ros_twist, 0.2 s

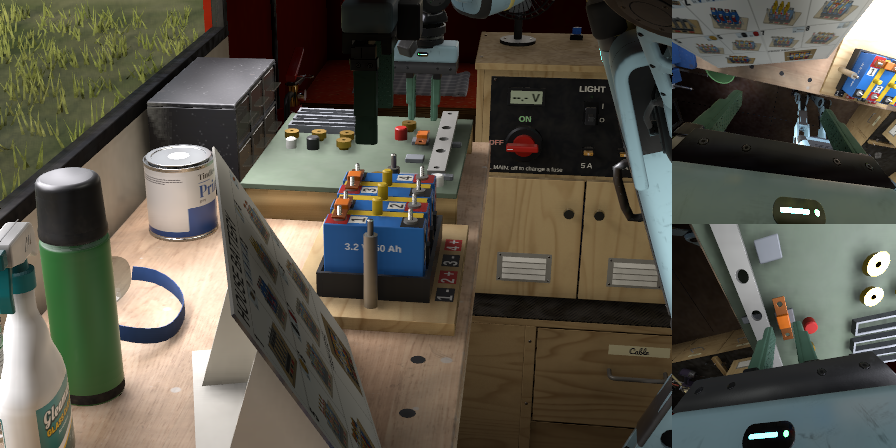R 400 -419 114, 1 0 -100, 100 -1 1, 27. L 375 339 345, 0 0 -100, 0 -100 0, 110. Base. Camera 228 1389 669, 16 -91 -39, -99 -17 -2

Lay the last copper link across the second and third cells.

right_twist: {linear: {x: -0.003, y: 0.000, z: -0.034}, angular: {x: 0.00, y: 0.00, z: 0.00}}
right_gripper: {position: 0.022}
left_twist: {linear: {x: 0.000, y: 0.000, z: 0.000}, angular: {x: 0.00, y: 0.00, z: 0.00}}
left_gripper: {position: 0.110}
cmd_vel: {linear: {x: 0.000, y: 0.000}, angular: {z: 0.00}}
